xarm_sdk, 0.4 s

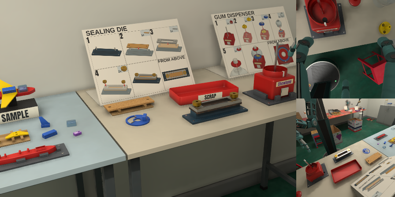R 486 -244 194, 31 -18 -93, -52 -86 0, 148, tips 0 -84 153, 73 42 153, -73 42 153. Base. Camera -462 637 517, 89 -27 -37, -30 -95 -4
arm.set_servo_cartesian([485.8, -244.4, 193.9, -179.8, -21.2, -31.2])
arm.set_gripper_position(850)
arm.move_thumb(0.0, -84.1, 152.5)
arm.move_index(72.8, 42.0, 152.6)
arm.move_middle(-72.7, 42.0, 152.6)
base.move(0.0, 0.0, 0.0)

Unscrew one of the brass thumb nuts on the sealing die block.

arm.set_servo_cartesian([451.5, -223.8, 154.6, -180.2, -31.8, -31.0])
arm.move_index(72.7, 42.0, 152.6)
